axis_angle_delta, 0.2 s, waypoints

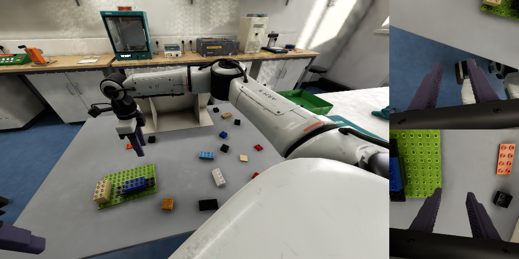R 541 -103 84, 0 0 -100, 87 -49 0, 45. L 361 189 152, 0 0 -100, 0 -100 0, 45. Base. Head -39 41. Camera 136 -53 490, 59 -47 -66, -63 -78 0

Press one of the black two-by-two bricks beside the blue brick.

right position: 4.5 -3.2 -0.6; rotation: -0.11 -0.12 -0.99 3.3
left position: 0.0 0.0 0.0
base: 0.0 0.0 0.0
